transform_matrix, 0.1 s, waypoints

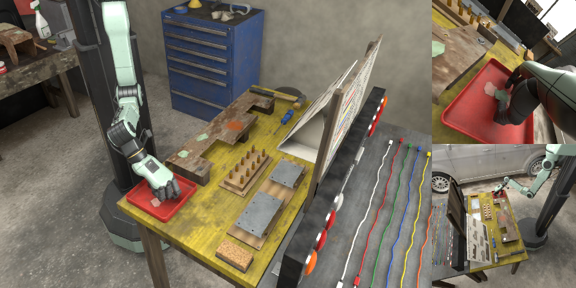R 569 -131 810, 0 0 -100, 94 35 0, 24, tips 22 26 129, 22 86 131, 8 53 89, -13 48 80. Base. Camera 1271 -412 1628, -63 46 -63, 59 80 -1
matrix: -0.347 0.938 0.004 0.569 0.938 0.347 -0.002 -0.131 -0.003 0.004 -1.000 0.810; gripper: 0.024; thumb: 0.022 0.026 0.129; index: 0.022 0.086 0.131; middle: 0.008 0.053 0.089; ring: -0.013 0.048 0.080
base: 0.000 0.000 0.000

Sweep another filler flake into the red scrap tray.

matrix: -0.347 0.938 0.004 0.567 0.938 0.347 -0.002 -0.126 -0.003 0.004 -1.000 0.887; gripper: 0.027; thumb: 0.022 0.024 0.129; index: 0.022 0.089 0.131; ring: -0.014 0.049 0.079
base: 0.000 0.000 0.001
